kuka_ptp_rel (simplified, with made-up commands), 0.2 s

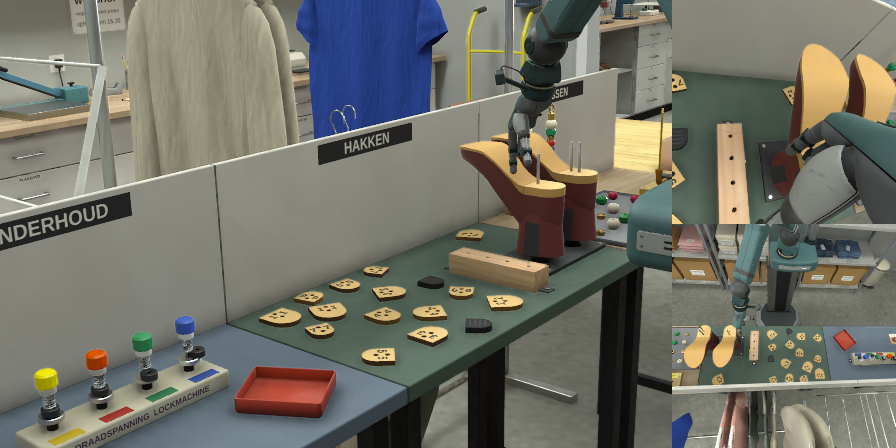R joints 29 33 100 30 18, 549 -243 1041, -18 32 -93, 67 -66 -35, 66, tips 15 -8 124, 15 102 125, 6 44 74. Torso joints 738. Base. Camera -359 1305 1440, 64 -71 -28, -75 -66 -4

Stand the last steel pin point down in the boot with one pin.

PTP_REL {A1 -0.84, A2 5.81, A3 -3.96, A4 4.17, A5 2.69}
GRIP(66.2)
